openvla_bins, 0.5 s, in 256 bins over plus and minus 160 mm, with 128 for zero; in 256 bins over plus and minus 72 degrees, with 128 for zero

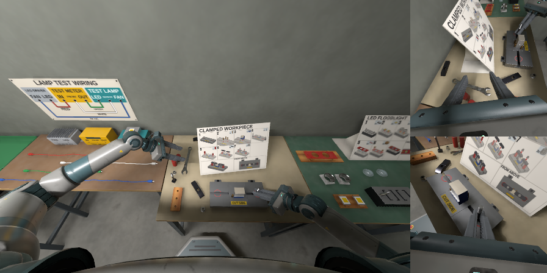R 273 297 727, -47 14 87, 71 -52 47, 9. L -133 96 756, 67 31 67, 31 71 -64, 65. Base. Head 0 48. Camera 793, 0 -67 -75

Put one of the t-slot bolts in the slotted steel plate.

107 127 127 128 128 128 1 128 128 128 128 128 128 130 128 128 128 128 128
